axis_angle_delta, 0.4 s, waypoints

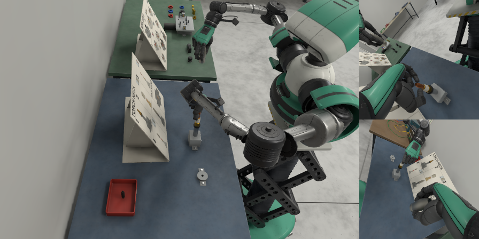R 375 -294 264, 1 1 -100, 58 81 1, 21, tips 15 29 124, 24 65 125, 5 64 125, -10 43 56, -22 42 51. L 403 -4 163, 0 2 -100, 38 92 2, 8, tips 18 -31 107, 18 -64 108, 6 -44 73, -10 -39 64, -21 -39 59. Base. Camera 570 862 973, -8 -72 -69, -100 3 8

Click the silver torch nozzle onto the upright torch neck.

right position: 0.0 0.0 0.0; rotation: -0.86 0.26 -0.44 0.5; gripper: 0.6; thumb: 0.3 1.7 -0.5; index: -0.2 -0.9 -0.3; middle: 0.1 -0.7 -0.3; ring: 0.0 -0.1 0.0; little: 0.0 0.0 0.0
left position: -0.1 -0.1 0.2; rotation: -0.02 -0.01 1.00 39.8; gripper: 0.9; thumb: -0.1 0.0 -0.1; index: 0.0 0.0 0.0; middle: 0.0 0.0 0.1; ring: 0.0 0.0 0.0; little: 0.0 0.0 0.1
base: 0.0 0.0 0.0
